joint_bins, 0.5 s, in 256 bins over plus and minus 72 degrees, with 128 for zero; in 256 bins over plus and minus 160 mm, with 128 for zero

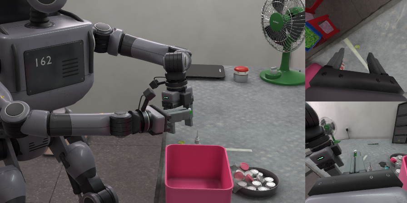R joints 71 2 -73 54 -32 29 -83, 578 170 151, 20 98 -5, 98 -21 0, 6. L joints 73 41 -64 96 71 -101 51, 501 232 66, 15 2 -99, -3 100 1, 70. Torso joints 228. Camera 1553 -817 754, -69 61 -38, 66 75 1

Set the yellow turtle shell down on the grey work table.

128 128 128 128 128 128 128 18 123 128 126 129 122 131 144 190 128
